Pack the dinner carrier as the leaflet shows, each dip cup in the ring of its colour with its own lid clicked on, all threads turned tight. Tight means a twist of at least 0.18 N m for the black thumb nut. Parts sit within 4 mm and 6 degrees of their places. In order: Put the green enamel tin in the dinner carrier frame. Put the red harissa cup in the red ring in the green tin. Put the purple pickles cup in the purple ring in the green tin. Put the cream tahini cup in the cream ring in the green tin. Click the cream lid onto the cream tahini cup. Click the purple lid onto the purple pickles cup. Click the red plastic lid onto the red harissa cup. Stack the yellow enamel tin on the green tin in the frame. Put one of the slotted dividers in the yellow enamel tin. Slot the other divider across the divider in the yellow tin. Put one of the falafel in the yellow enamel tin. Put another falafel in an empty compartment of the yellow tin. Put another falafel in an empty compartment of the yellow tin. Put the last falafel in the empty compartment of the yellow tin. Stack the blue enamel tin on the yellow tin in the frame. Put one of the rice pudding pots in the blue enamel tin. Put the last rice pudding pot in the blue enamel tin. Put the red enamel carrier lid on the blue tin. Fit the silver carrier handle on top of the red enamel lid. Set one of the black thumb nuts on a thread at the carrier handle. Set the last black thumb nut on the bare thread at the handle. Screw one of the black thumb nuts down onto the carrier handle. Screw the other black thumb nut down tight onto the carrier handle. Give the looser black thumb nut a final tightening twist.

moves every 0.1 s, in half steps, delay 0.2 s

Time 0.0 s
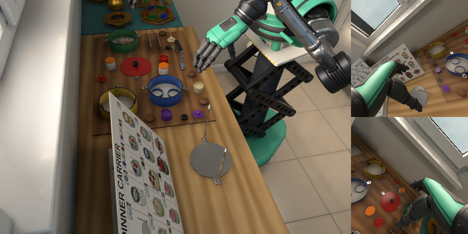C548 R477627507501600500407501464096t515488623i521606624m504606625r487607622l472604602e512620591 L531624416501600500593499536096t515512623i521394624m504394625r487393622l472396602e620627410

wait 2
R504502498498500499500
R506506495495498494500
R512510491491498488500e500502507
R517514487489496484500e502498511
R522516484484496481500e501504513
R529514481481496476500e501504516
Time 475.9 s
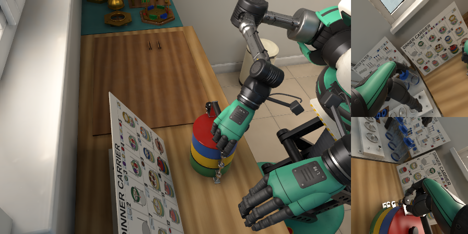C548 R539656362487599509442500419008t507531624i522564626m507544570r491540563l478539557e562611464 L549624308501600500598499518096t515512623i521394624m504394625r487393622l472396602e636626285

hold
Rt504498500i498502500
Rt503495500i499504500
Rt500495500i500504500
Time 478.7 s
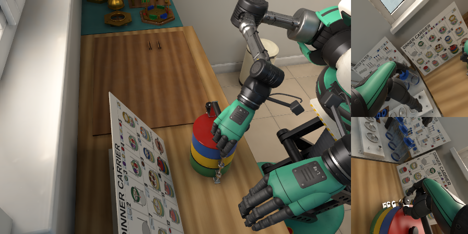C548 R540656362487599509442500419016t509526625i523568626m507544570r491540563l478539557e562611464 L549624308501600499598499518096t515512623i521394624m504394625r487393622l472396602e636626285

Rt502510499i498491498
Rt508511499i494490498
Rt509506500
Ri495493498
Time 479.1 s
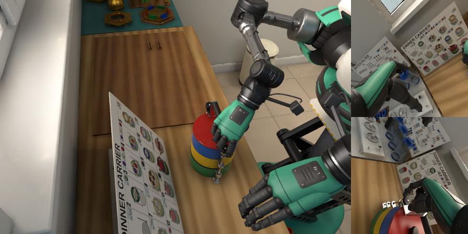C548 R539656362487599509442500419002t500535625i531559625m507544570r491540563l478539557e562611464 L549624308501600499598499518096t515512623i521394624m504394625r487393622l472396602e636626285

Rt509505499i495494497
Rt510505498i494494497
Rt511505498i494494497
Rt511506498i493494497
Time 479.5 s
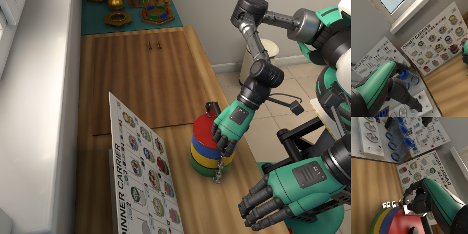C548 R539656362487599509442500419003t503534625i527560626m507544570r491540563l478539557e562611464 L549624308501600500598499518096t515512623i521394624m504394625r487393622l472396602e636626285

Rt512507498i493493497
Ri493492497
Rt510509497
Rt506499500i497500500
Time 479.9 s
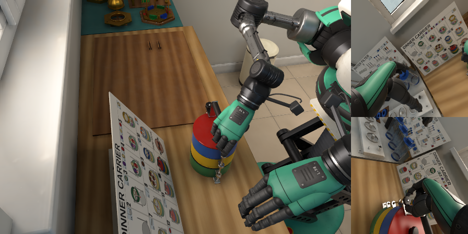C548 R539656362487599509442500419009t509531624i521564626m507544570r491540563l478539557e562611464 L549624308501600499598499518096t515512623i521394624m504394625r487393622l472396602e636626285

Rt504497500i499503500
Rt502495500i499504500
Rt498496500i501503500
Rt491499500i507501500
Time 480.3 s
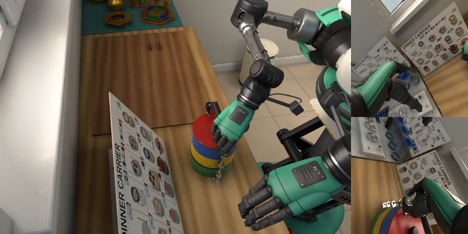C548 R539656362487599509442500419013t516527625i515567626m507544570r491540563l478539557e562611464 L549624308501600499598499518096t515512623i521394624m504394625r487393622l472396602e636626285

Rt485504500i513497500
Rt484508500i515493500
Rt491509500i510492500
Rt499509499i502491499
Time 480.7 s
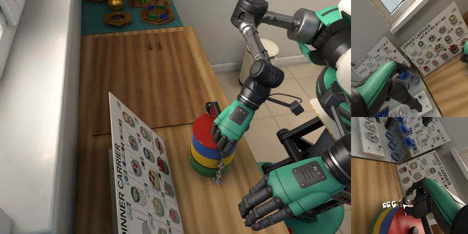C548 R539656362487599509442500419014t505527625i525567626m507544570r491540563l478539557e562611464 L549624308501600499598499518096t515512623i521394624m504394625r487393622l472396602e636626285

Rt506510499i495490498
Rt508510499i493490497
Rt509506500i495493498
Rt509505500i495493498
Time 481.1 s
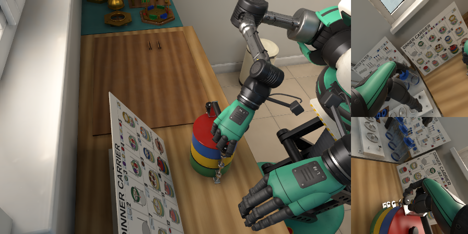C548 R539656362487599509442500419001t501535624i530559626m507544570r491540563l478539557e562611464 L549624308501600499598499518096t515512623i521394624m504394625r487393622l472396602e636626285

Rt510505499i495494498
Rt511505498i494494497
Rt511506498i493493497
Rt512507498i493493497
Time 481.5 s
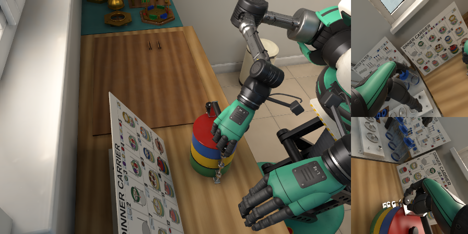C548 R539656362487599509442500419004t503533625i527561626m507544570r491540563l478539557e562611464 L549624308501600499598499518096t515512623i521394624m504394625r487393622l472396602e636626285

Rt512508498i494492497
Rt511509497i495491497
hold
Rt505498500i497501500
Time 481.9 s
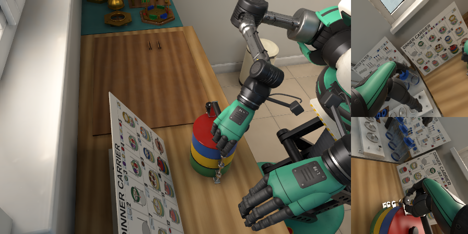C548 R539656362487599509442500419010t510530625i519565626m507544570r491540563l478539557e562611464 L549624308501600499598499518096t515512623i521394624m504394625r487393622l472396602e636626285

Rt503495500i498504500
Ri500504500
Rt495498500i505502500
Rt487502500i512498500
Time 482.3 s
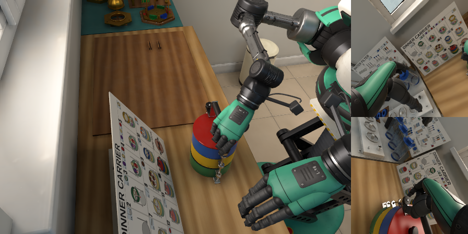C548 R539656362487599509442500419015t516526625i515568626m507544570r491540563l478539557e562611464 L549624308501600499598499518096t515512623i521394624m504394625r487393622l472396602e636626285

Rt483506500i515494500
Rt487509500i512492500
Rt496509500i505492499
Rt504510499i497490498
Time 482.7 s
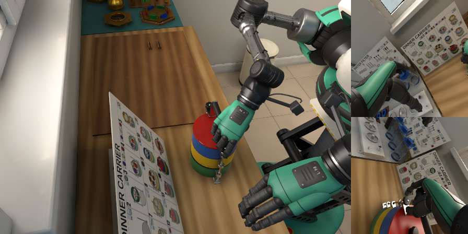C548 R539656362487599509442500419014t504527625i526567626m507544570r491540563l478539557e562611464 L549624308501600499598499518096t515512623i521394624m504394625r487393622l472396602e636626285

Rt509511499i494489497
Rt509506500i494492498
Rt509505500i495493498
Rt510505499i495493497
